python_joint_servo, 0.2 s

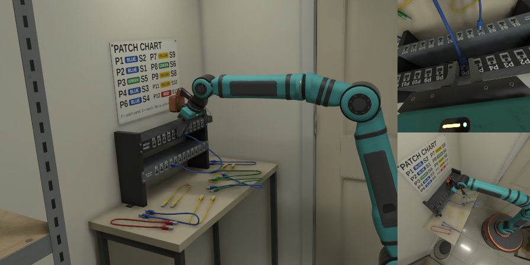R joints -13 10 80 -4 57 8, 860 172 230, 55 6 -83, -11 99 0, 23. Camera -175 1374 599, 60 -76 -23, -79 -61 -6
arm.servo_j([-0.229, 0.167, 1.392, -0.073, 0.997, 0.141])
arm.gripper.move(0.023)

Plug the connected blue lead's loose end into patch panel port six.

arm.servo_j([-0.228, 0.166, 1.392, -0.073, 0.999, 0.140])
